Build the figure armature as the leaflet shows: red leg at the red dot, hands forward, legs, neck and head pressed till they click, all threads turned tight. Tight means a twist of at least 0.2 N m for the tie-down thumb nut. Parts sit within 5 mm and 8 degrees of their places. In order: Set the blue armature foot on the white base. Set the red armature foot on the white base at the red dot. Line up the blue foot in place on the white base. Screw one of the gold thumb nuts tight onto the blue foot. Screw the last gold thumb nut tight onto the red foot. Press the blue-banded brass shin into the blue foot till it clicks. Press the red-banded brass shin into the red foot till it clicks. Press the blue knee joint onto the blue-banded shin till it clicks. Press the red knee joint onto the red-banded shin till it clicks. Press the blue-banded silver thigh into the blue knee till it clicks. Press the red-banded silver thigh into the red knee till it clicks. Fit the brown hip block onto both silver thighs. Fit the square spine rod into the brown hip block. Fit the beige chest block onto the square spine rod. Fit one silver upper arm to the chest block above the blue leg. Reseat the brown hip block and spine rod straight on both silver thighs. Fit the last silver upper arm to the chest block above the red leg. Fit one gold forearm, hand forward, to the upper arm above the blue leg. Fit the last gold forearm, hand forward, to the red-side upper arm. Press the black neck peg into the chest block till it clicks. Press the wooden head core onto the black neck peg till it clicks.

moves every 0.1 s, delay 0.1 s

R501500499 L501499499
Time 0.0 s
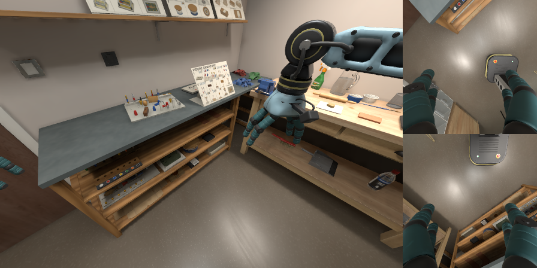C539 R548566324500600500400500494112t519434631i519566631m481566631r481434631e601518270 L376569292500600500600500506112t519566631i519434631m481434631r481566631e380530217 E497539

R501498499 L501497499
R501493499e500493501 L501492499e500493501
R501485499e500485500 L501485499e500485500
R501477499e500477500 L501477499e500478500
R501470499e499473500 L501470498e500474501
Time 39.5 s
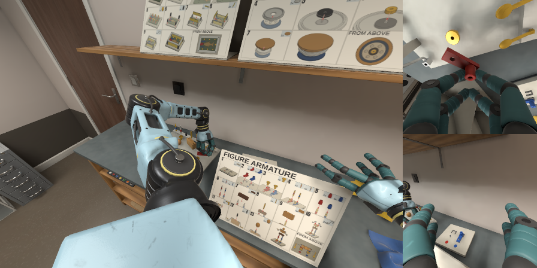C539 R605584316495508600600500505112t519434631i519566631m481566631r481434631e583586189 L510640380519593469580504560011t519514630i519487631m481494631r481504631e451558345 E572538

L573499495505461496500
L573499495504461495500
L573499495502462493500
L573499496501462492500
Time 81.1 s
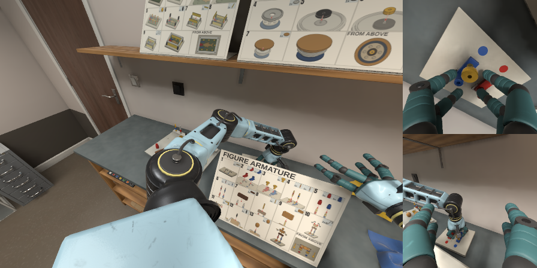C539 R605584317495508600600500505112t519434631i519566631m481566631r481434631e583586189 L584651369496598520406502467041t518528631i519472631m481479631r481521631e514572347 E572538

L498498498500498500500
L497496497500487500500
L496493496500473500500
L495492495500454500500
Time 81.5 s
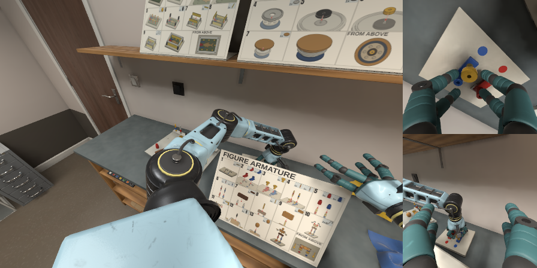C539 R605584317495508600600500505112t519434631i519566631m481566631r481434631e583586189 L584651369495598519407502463034t518525631i519475631m481476631r481524631e514572347 E572538

L495493493500440500500
L495495491500432500500
L496497490501429500500
L497498490501428501500
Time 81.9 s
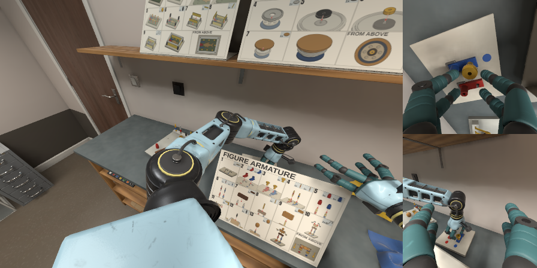C538 R605584317495508600600500505112t519434631i519566631m481566631r481434631e583586189 L582649367485598512447502415033t518525631i519475631m481476631r481525631e518573344 E572538

L499499489501428501500
L501499489500428500500
L503499490500428500500
L505499492500427500500
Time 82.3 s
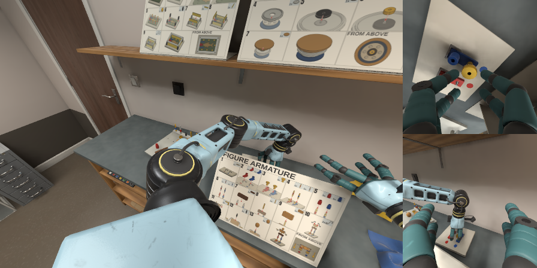C538 R605584317495508600600500505112t519434631i519566631m481566631r481434631e583586189 L582649363480598496529502404033t518525631i519475631m481476631r481525631e522574341 E572538

L506499493500427500500
L506499495500428501500
L507498497500428500500e488498509
L507498499500428500500
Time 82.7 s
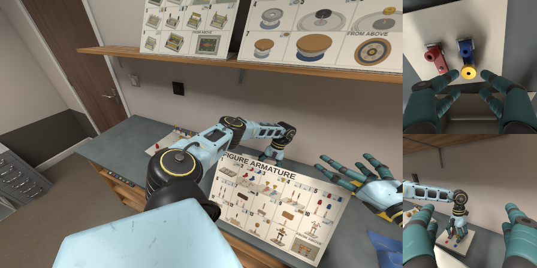C538 R605584317495508600600500505112t519434631i519566631m481566631r481434631e582586189 L584649361490598482592502460033t518525631i519475631m481476631r481525631e521576342 E572538

L507498500500427500500
L507499502500427500500
L506499504500427500500
L505499505500427500500
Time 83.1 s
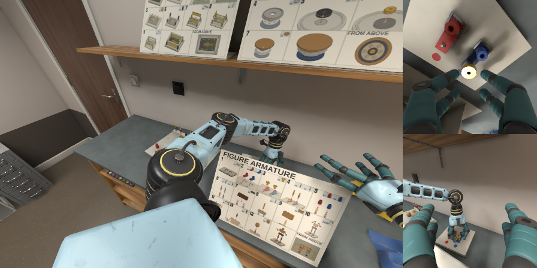C539 R605584317495508600600500505112t519434631i519566631m481566631r481434631e583586189 L588649362507598481590502544033t518525631i519475631m481476631r481525631e514574346 E572538

L503499506500428500500
L501499507500428500500
L499498508500427500500
L497499507500427499500
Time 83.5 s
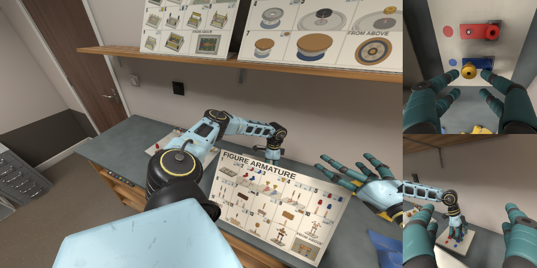C539 R605584316495508600600500505112t519434631i519566631m481566631r481434631e583586189 L590649364519598493526502597033t518525631i519475631m481476631r481525631e508573349 E572538

L496499506500427499500
L494501505500427499500e505497499
L493504505500429500500e511499496
L493505503500436500500e513500495
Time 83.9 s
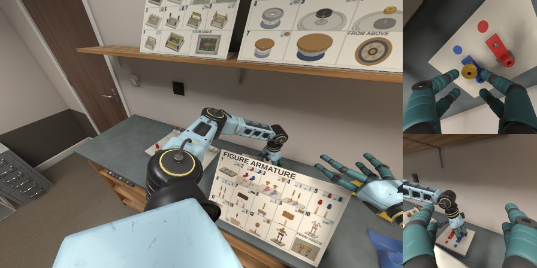C539 R605584316495508600600500505112t519434631i519566631m481566631r481434631e583586189 L589649367518598509443503582033t518525631i519475631m481476631r481525631e506572350 E572538

L493506501500446500500
L495503500501465500500
hold
L498500499500494500500
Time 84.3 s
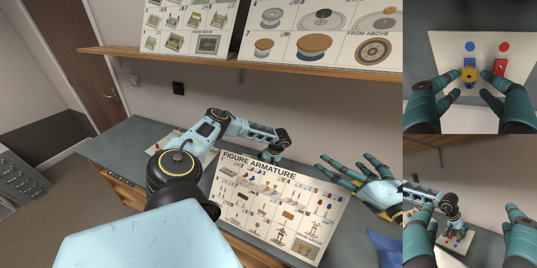C538 R605584317495508600600500505112t519434631i519566631m481566631r481434631e583586189 L586651369508598518405503530033t518525631i519475631m481476631r481525631e509572349 E572538

hold
L499499499
hold
Lt500496500i500505500m500504500r500495500
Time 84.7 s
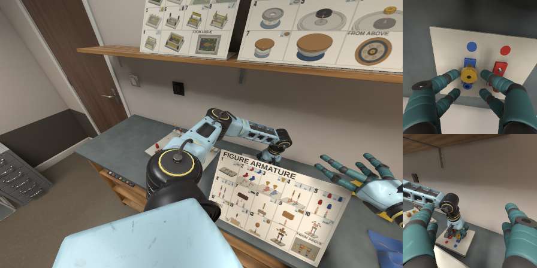C539 R605584317495508600600500505112t519434631i519566631m481566631r481434631e583586189 L586651369507598518403503524033t518525631i519475631m481476631r481525631e510572349 E572538

hold
L499499499501501500500t500496500i500505500m500504500
Lt500496500i500505500m500504500r500495500
L499499499500501500500t500496500i500500499m500504500r500496500
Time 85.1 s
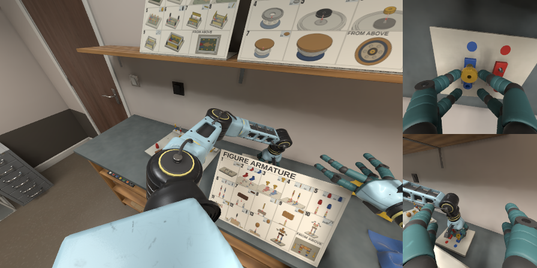C538 R605584317495508600600500505112t519434631i519566631m481566631r481434631e583586189 L586651369507598519403503525026t518521631i519479631m481479631r481520631e510572349 E572538

Lt500496500i500499500m500504500r500496500
L499499498500501500500t500501500m500504500r500495500
Lm500504500
Lm500504500r500496500
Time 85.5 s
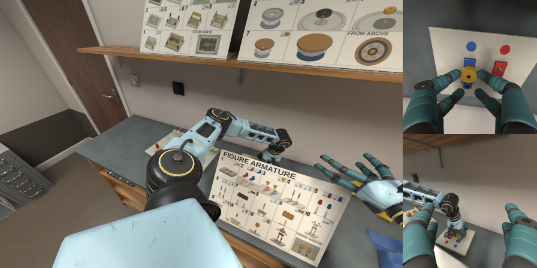C539 R605584317495508600600500505112t519434631i519566631m481566631r481434631e583586189 L586651369508598519403503526025t518519631i519478631m481484631r481515631e510572349 E572538

Lm500504500r500496500
L499499499500501500500m500504500r500496500
Lm500504500r500496500
Lm500499500r500496500
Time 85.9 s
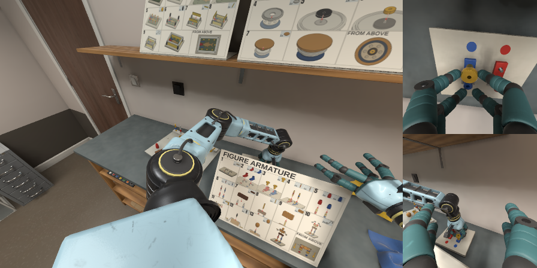C538 R605584317495508600600500505112t519434631i519566631m481566631r481434631e583586189 L586651369508598519404502527026t518520631i519478631m481488631r481511631e510572349 E572538

Lr500496500
Lr500495500
L499499498500501500500t500499500i500502500m500501500r500499500
L500499498500507500500t500490497i500516495m500515494r500488494
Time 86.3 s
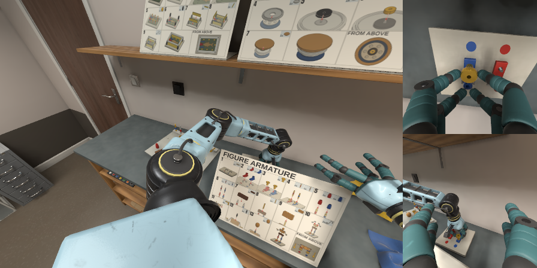C538 R605584317495508600600500505112t519434631i519566631m481566631r481434631e583586189 L586651369508598519404503527026t518520631i519478631m481487631r481506631e510572349 E572538

L502499498500518500500t500481493i500529488m500527486r500477485
L503499497500534500500t500477489i500536481m500533479r500470478
L505498495500551499500m500529480r500472479
L505498494500563499500t500478489m500529480r500471479
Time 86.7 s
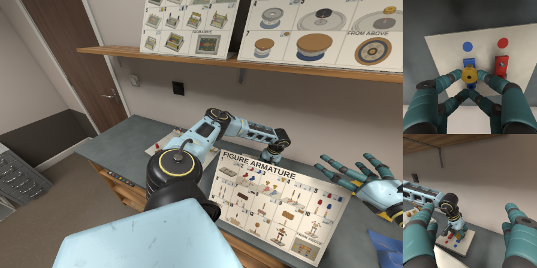C539 R605584317495508600600500505112t519434631i519566631m481566631r481434631e583586189 L587651369512598516414502551020t518517630i519481631m481493629r481503629e509572349 E572538

L505498492500569499500i500535480
L504498491500572500500
L503498490500572500500t500479490
L501498489500573499500
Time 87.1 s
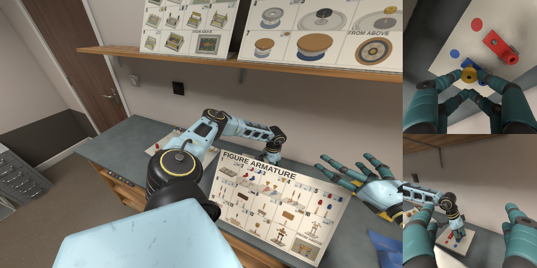C539 R605584316495508600600500505112t519434631i519566631m481566631r481434631e583586189 L589651366520598502477503597019t518517630i519481631m481493629r481503629e507573349 E572538

L499498489500572499500
L497498490500573499500
L495498490500573499500
L493498492500573499500
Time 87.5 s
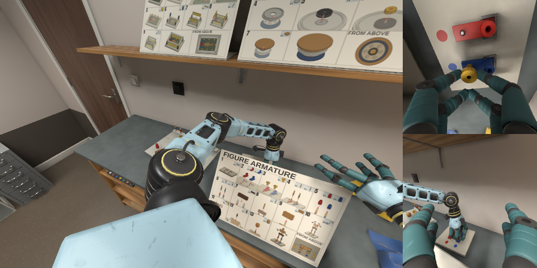C539 R605584316495508600600500505112t519434631i519566631m481566631r481434631e583586189 L589651363515598486559503581019t518517630i519481631m481493629r481503629e510575348 E572538

L492498493500572499500
L491498495500572499500
L491498496500572500500
L491498498501573500500
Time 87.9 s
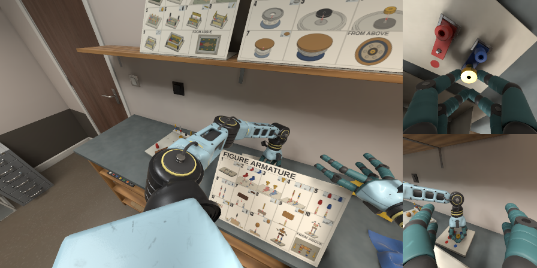C539 R605584316495508600600500505112t519434631i519566631m481566631r481434631e583586189 L586652361500598479600502509019t518517630i519481631m481493629r481503629e517577344 E572538

L491498500501573500500
L491498502501573499500
L492498504500572499500
L494498505500572500500
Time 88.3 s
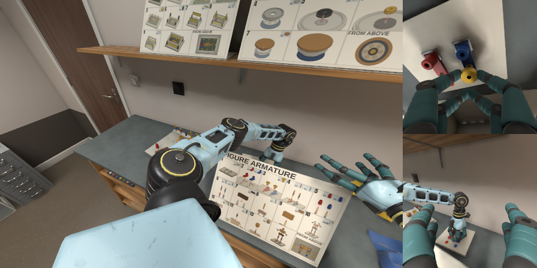C539 R605584316495508600600500505112t519434631i519566631m481566631r481434631e583586189 L583652362485598487572502430019t518516630i519481631m481493629r481503629e523577340 E572538

L495498506500573500500e501493501
L497498507501573500500
L499498507500573499500
L501498507500572499500
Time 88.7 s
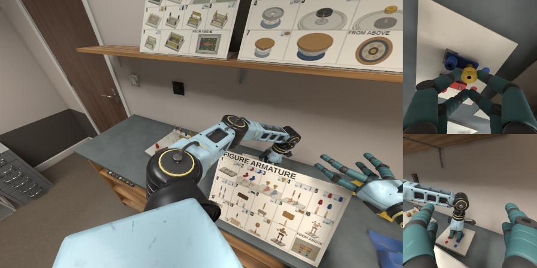C539 R605584316495508600600500505112t519434631i519566631m481566631r481434631e583586189 L582651365480598503494502400019t518517630i519481631m481493629r481503629e522574341 E572538

L502498507500572500500
L504498506500568500500
L504498504500560500500
L503498502500545500500
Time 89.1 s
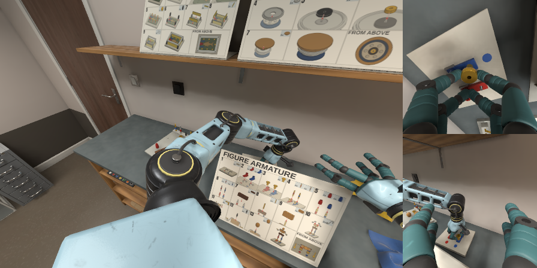C539 R605584316495508600600500505112t519434631i519566631m481566631r481434631e583586189 L583651368489598517422502437019t518517630i519481631m481493629r481503629e518572345 E572538

hold
L500498499500511500500
hold
hold
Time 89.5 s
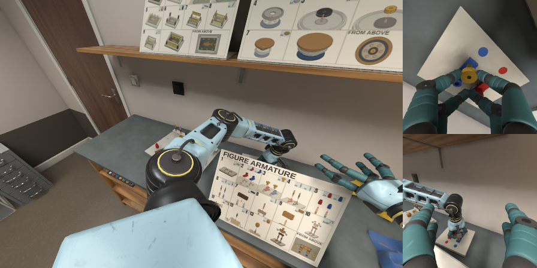C539 R605584316495508600600500505112t519434631i519566631m481566631r481434631e583586189 L584651369495598520407502464019t518517630i519481631m481493629r481503629e515572346 E572538

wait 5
L498497498
hold
hold
hold
Lt500484493i500528486m500523486r500478485
Lt500494498i500510497m500508496r500492496
Lt500501500i500499500m500499500r500501500
Lt500503500i500497500m500497500r500503500
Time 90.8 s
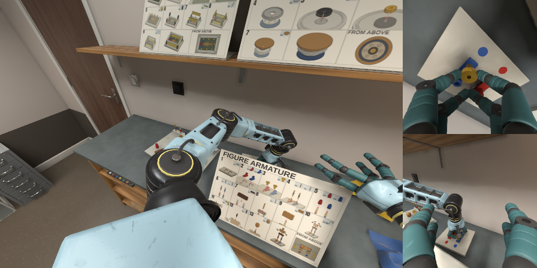C539 R605584316495508600600500505112t519434631i519566631m481566631r481434631e583586189 L583651368495598520407502464020t518517630i519480631m481493629r481503629e514571346 E572538

Lt500505500i500496500m500495500r500505500
Lt500510501i500493500m500487501r500517501
Lt500507501i500493499m500486501r500517501
Lt500502501i500498500r500515502
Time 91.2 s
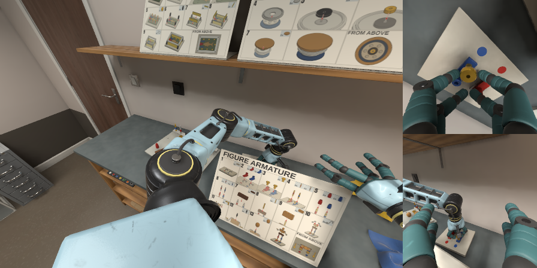C538 R605584317495508600600500505112t519434631i519566631m481566631r481434631e583586189 L583651369495598520407502464030t518522630i519475631m481488630r481509630e514571347 E572538

Li500502500m500493501r500508501
Lt500499500
L499498498500497500500r500502500
L498496497500487500500
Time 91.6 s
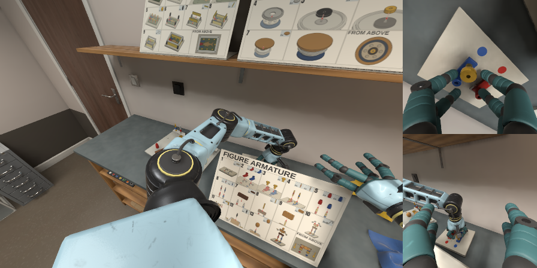C539 R605584317495508600600500505112t519434631i519566631m481566631r481434631e583586189 L583651369495598519407502464034t518524631i519474631m481476631r481523631e514571347 E572538

L497493496500472500500
L496492494500455500500
L495493493500441500500
L495495491501432500500
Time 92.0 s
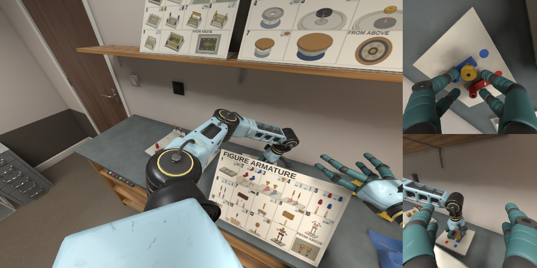C539 R605584317495508600600500505112t519434631i519566631m481566631r481434631e583586189 L583649368490598517420502440034t518525631i519475631m481476631r481524631e516571346 E572538

L496497490501429500500
L498498489501428500500
L499499489500428500500
L501499490500428500500
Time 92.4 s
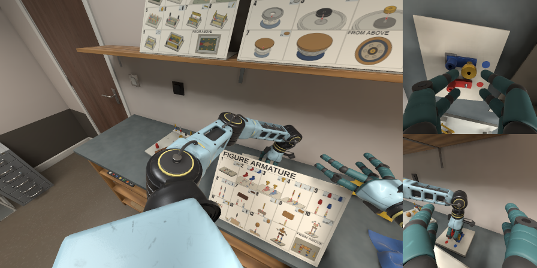C538 R605584317495508600600500505112t519434631i519566631m481566631r481434631e583586189 L581648365481598504490502401034t518525631i519475631m481476631r481524631e520573343 E572538

L503499491500428501500
L505499492500429501500
L506499493500429501500
L507498495501428500500e492499506
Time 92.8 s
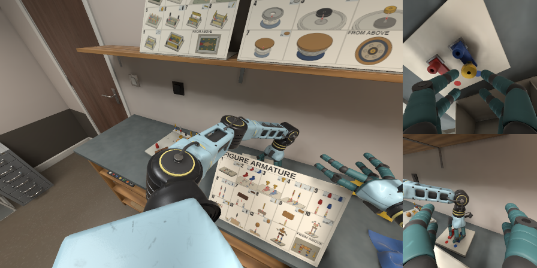C539 R605584317495508600600500505112t519434631i519566631m481566631r481434631e583586189 L583649362484598487569502427034t518525631i519475631m481476631r481524631e522575341 E572538

L507499497501428500500e487498509
L507498499500428500500e483498510
L507499500500428500500e481499510
L507499502500428500500e481498510
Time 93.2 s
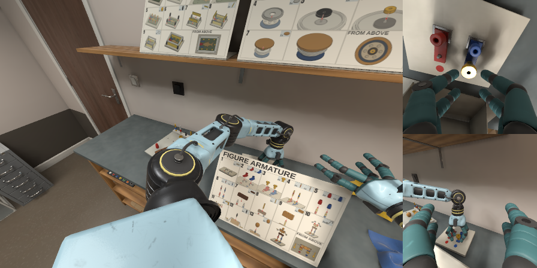C539 R605584317495508600600500505112t519434631i519566631m481566631r481434631e583586189 L586649361498598480600502504034t518525631i519475631m481475631r481524631e517574344 E572538

L506499504500428500500e483496510
L504498506500428500500
L503498506500428499500
L501499507500428499500
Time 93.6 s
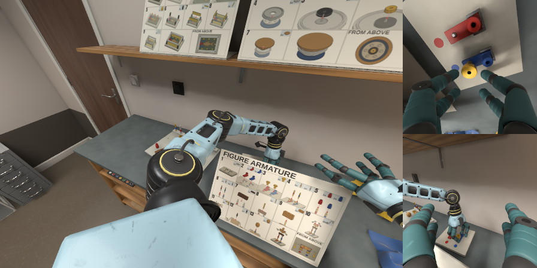C539 R605584316495508600600500505112t519434631i519566631m481566631r481434631e583585189 L589648363514598486563502578034t518525631i519475631m481475631r481524631e510573348 E572538

L499499507500428499500
L497499507499427500500
L496499506499427500500
L494501506500427500500
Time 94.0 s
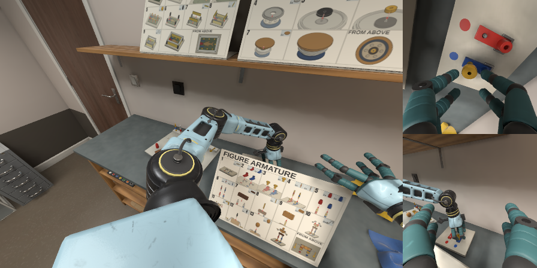C539 R605584316495508600600500505112t519434631i519566631m481566631r481434631e583585189 L589648366520598501482502598034t518525631i519475631m481475631r481524631e506571350 E572538

L493503505501429500500
L493505503501436500500
L493506501501447500500
L495504500500466500500
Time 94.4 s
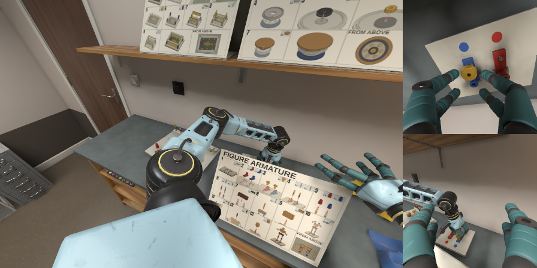C539 R605584317495508600600500505112t519434631i519566631m481566631r481434631e583585189 L587649368513598516415503553034t518525631i519475631m481475631r481524631e508571350 E572538

L497501499500483500500
hold
L499499499
hold
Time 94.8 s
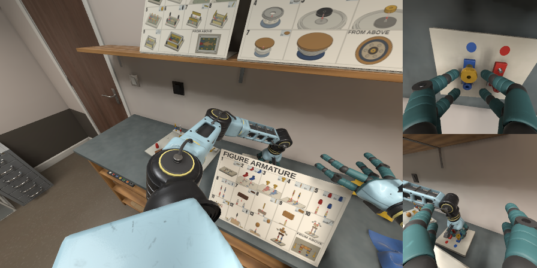C539 R605584317495508600600500505112t519434631i519566631m481566631r481434631e583585189 L586651369507598519403502525034t518525631i519475631m481475631r481524631e509572349 E572538

hold
Lt500495500i500505500m500505500r500495500
hold
Li500505500m500505500r500495500
Lt500495500i500505500m500505500r500495500
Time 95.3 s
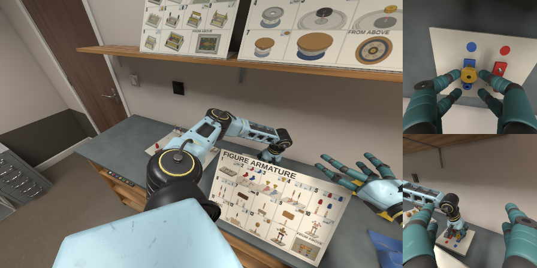C539 R605584317495508600600500505112t519434631i519566631m481566631r481434631e583585189 L586651369507598518403502525027t518521631i519478631m481479631r481521631e510572349 E572538

Lt500496500i500501500m500505500r500495500
L499499498500501500500t500495500m500505500r500495500
Lt500501500i500500499m500505500r500495500
Lm500505500r500495500
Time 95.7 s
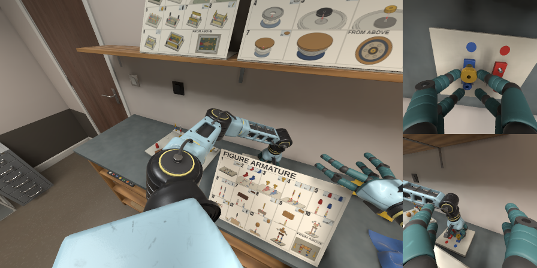C538 R605584317495508600600500505112t519434631i519566631m481566631r481434631e583585189 L586651369507598518403502526024t518518631i519478632m481484631r481516631e510572349 E572538

Lm500505500r500495500
L500499499500501499500m500505500r500495500
Lm500505500r500495500
Lm500505500r500495500
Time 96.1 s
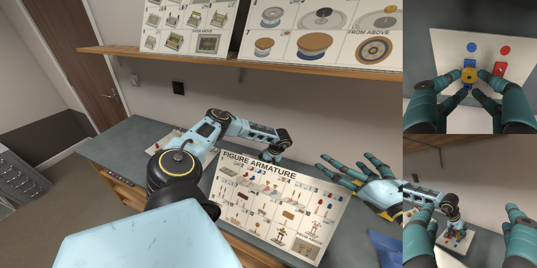C538 R605584317495508600600500505112t519434631i519566631m481566631r481434631e583585189 L586651369508598518404503526026t518520631i519478631m481490631r481510631e509572349 E572538

L499499499501501500500m500505500r500495500
Lt500495498i500507498m500507497r500493497
Lt500486494i500521492m500519489r500481489
L499498498500502500500t500478490i500533484m500529479r500471479
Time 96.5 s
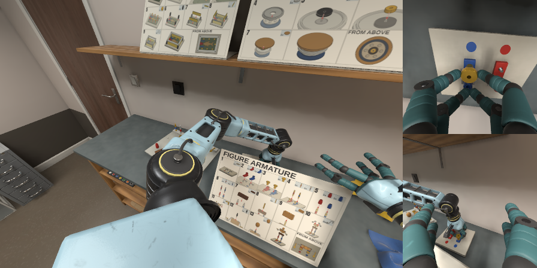C538 R605584317495508600600500505112t519434631i519566631m481566631r481434631e583585189 L586651369508598519404503527024t518519631i519479631m481494631r481506631e509572349 E572538

L500498498500512500500t500477489i500535481m500531477r500469477
L502498498500525500500t500478490i500534482
L504498496500544500500t500481492i500530485m500527481r500473481e498497502
L506498495500559500500t500480491i500532483m500528480r500472480
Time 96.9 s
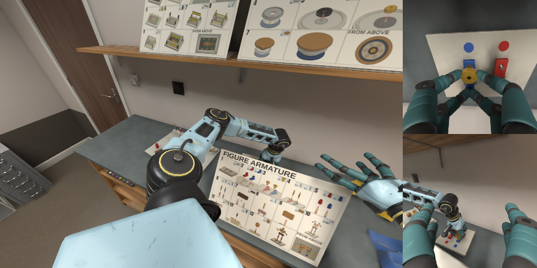C539 R605584317495508600600500505112t519434631i519566631m481566631r481434631e583585189 L587651369511598517410503544020t519517630i519481630m481495630r481505630e508572349 E572538

L506498493500569500500t500478490i500533482m500530478r500470478
L505498492500573499500
L504498490500574499500
L502498489500574499500
